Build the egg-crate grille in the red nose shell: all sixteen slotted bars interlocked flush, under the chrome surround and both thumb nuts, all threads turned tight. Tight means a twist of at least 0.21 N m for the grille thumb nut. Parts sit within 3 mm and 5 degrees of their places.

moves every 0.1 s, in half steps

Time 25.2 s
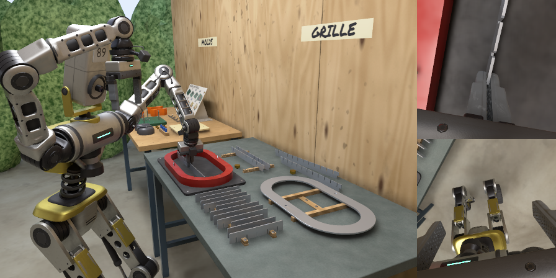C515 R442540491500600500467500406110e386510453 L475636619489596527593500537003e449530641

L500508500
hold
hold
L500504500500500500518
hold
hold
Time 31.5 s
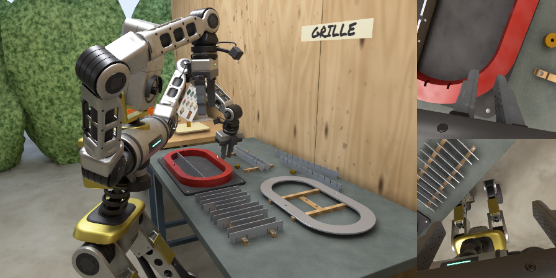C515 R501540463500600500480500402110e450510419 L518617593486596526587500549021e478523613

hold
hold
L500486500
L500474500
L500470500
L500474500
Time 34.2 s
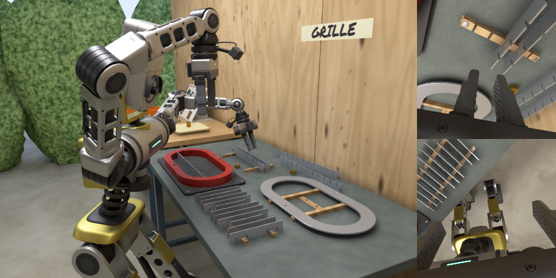C515 R501540463500600500480500402110e450510419 L553616614531591473578492562021e463559636

L579532494489512477500e542570504
L584528482491514477500e553562494
L588522473495516476500e560554487
Re500498502 L590516467501518478500e564542480
L589504459505520477500e567528476
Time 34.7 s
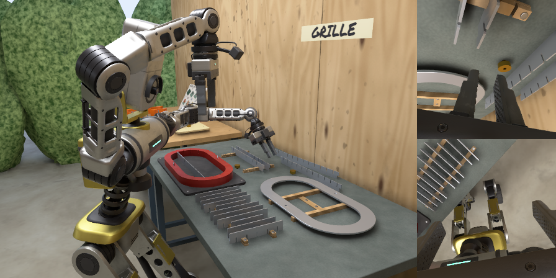C515 R501540463500600500480500402110e450510419 L575623608543582463584479550021e478576634

L597492454510522476500e575520468
L590492465517514481500e574506466
L580500500527500492500e568496462
L570502535535488500500e562490461
L558498552538480503500e554486463
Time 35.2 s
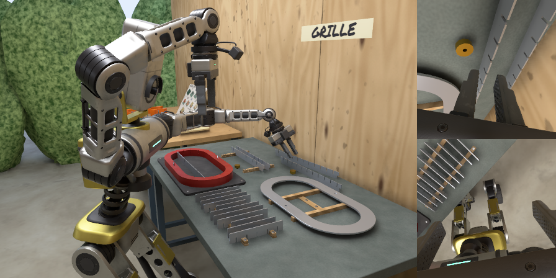C515 R501540463500600500480500402110e450510419 L598622607549585480583461539021e497577624

L548486558539476501500e544484467
L542476557537476500500e538480468
L535468551533478499500e534480467
L530464546530480497500e525480473
L522464540526482496500
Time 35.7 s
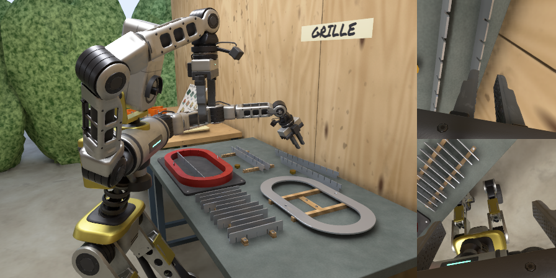C515 R501540463500600500480500402110e450510419 L608614620551585516575448540021e508572615

L517466533521484497500
L511472523515488497500
L507482514509494498500
L503492507504498499500
L502498502
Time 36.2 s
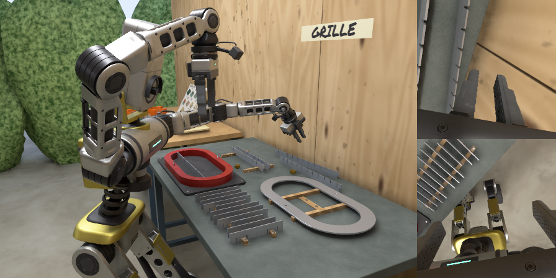C515 R501540463500600500480500402110e450510419 L610609625550582528571442540021e511569611

hold
hold
hold
L500514500500500500506
L500532500
L500554500
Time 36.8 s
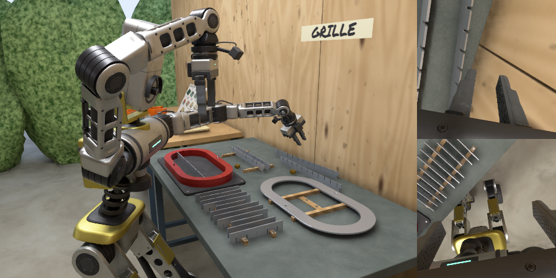C515 R501540463500600500480500402110e450510419 L611613625550582528571442540027e511570611

L500570500
L500576500
L500572500
L500556500
L498536500
